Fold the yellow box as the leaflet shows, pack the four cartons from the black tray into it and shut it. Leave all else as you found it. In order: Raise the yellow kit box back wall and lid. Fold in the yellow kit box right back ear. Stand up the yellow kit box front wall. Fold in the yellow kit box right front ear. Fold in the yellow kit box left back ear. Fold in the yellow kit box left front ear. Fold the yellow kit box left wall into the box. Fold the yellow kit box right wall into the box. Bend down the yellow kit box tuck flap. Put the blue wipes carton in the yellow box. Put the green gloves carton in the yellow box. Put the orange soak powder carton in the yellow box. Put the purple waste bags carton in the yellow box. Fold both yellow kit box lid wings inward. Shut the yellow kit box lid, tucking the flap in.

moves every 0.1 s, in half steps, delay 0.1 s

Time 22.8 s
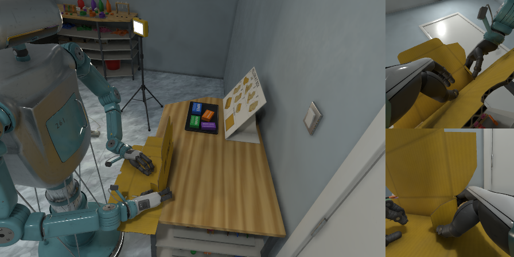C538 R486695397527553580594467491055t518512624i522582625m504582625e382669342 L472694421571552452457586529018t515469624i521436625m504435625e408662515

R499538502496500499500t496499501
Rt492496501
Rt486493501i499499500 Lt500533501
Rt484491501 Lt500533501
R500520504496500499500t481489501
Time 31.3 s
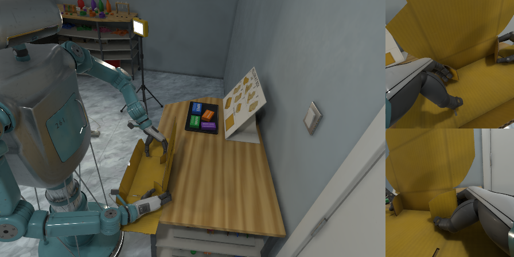C538 R487699397528551581593466489041t532522622i521580625m505578625e383670346 L477692445497591458400500507057t515490625i521418625m504417625e420643532

L480502593499492502500
L479502597499492502500i500499500
L479502595500492500500
L477502590500492500500
L458504566500494500500i500499500
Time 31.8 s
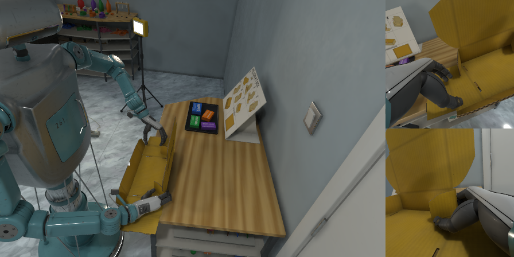C538 R487699397528551581593466489041t532522622i521580625m505578625e383670346 L471692469500591458400500500058t515490625i521417625m504417625e408633547

L444508530
L459516478e490512498
L489522443499496502500e515552471
L525508452499488502500
L549490482502480501500
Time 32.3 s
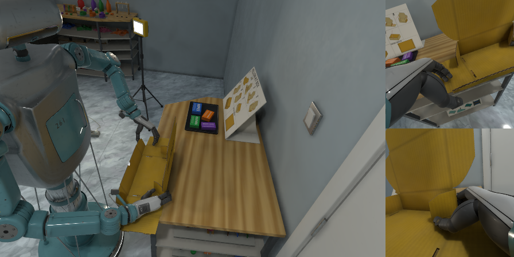C538 R487699397528551581593466489041t532522622i521580625m506578625e383670346 L463695467502590457400500496058t515490625i521417625m504417625e402631550

L559482490500484500500
L560482477500496500500
L551484461500510500500
L535488451502522501500
L517500442511526500500t501498500
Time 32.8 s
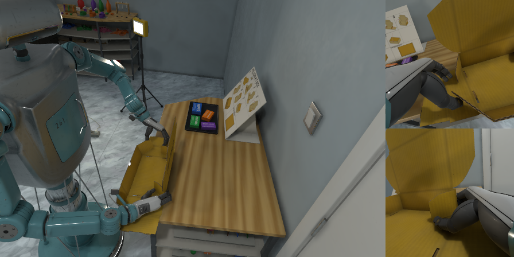C538 R487699397528551581593466489041t532522622i521580625m505578625e383670346 L476691461503591458400500492060t514491624i521417625m504417625e411638542

L502512437519526501500
L494512431520516499500t502498500e546528445
L488506429518506498500
L481504431513502500500
L480504439506500500500t502500500
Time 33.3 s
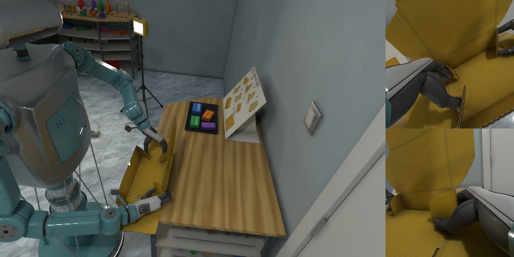C538 R487699397528551581593466489041t532522622i521580625m505578625e383670346 L475692444498596472400500508057t514489624i521417625m504417625e423644530

L499504461i501500500
L525504484
L539502498t501501500
L536502501t501502500
L515500516
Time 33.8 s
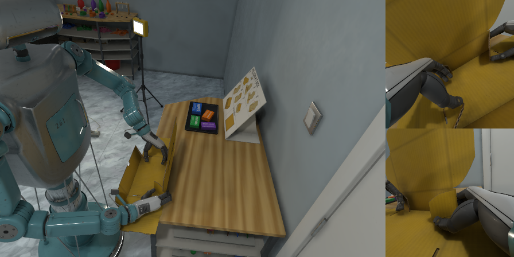C538 R487699397528551581593466489042t532522622i521580625m506578625e383670346 L478693437498597474400500508057t516489624i522417625m504417625e427648521

L495500537t500502500
L487502551496500500500
L493504553491500501500t499501500e471472555
L499504553487500501500t499501500i499500500
L503502555484500503500t499500500
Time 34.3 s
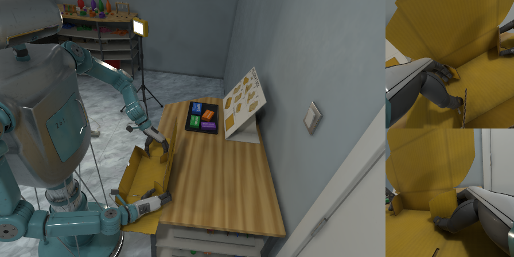C538 R487699397528551581593466489042t532522622i520580625m506578625e383670346 L477692448498595470400501508058t516490624i522417625m504417625e423644529

L505502555484500503500
L506500551484500503500
L505500532489500502500
L504500512
hold
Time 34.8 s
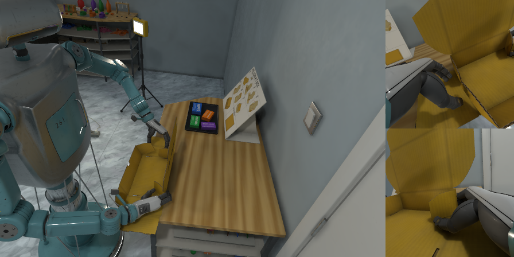C538 R487699397528551581593466489042t532522622i520580625m506578625e383670346 L477692459497591458400500508058t515490624i521417625m504417625e415636541

hold
hold
R496526505 L494500521485494499500t500503500i500497500m500497500
R496524505 L484498543471486498500t500508500i500491500m500491500
L480496554466484500500t500510500i500489500m500489500
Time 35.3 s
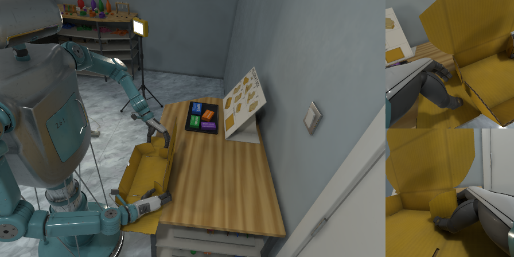C538 R487699397528551581593466489042t532522622i520580625m506578625e383670346 L476692461499588452400501504061t515491624i521415625m504415625e413635543

L480496552466484500500t500508500m500492500
L483498551467484498500
L481498551465482497500
L477498549465482497500
L474500548468482499500
